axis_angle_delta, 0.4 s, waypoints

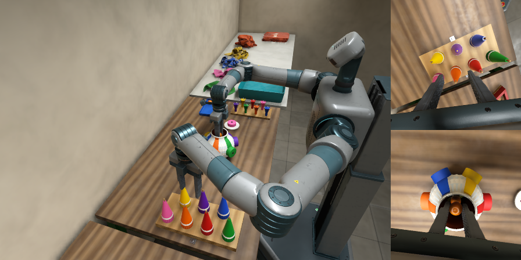R 557 12 131, 0 0 -100, -13 -99 0, 31. L 546 462 206, 0 0 -100, -96 26 0, 62. Base. Camera 285 1012 930, 31 -75 -59, -94 -34 -5

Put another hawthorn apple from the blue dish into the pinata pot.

right position: -0.1 0.0 -5.4; rotation: 0.80 -0.60 0.00 0.2; gripper: 2.9
left position: -0.1 0.0 0.0; rotation: 1.00 -0.07 -0.06 0.1
base: 0.0 0.0 0.0
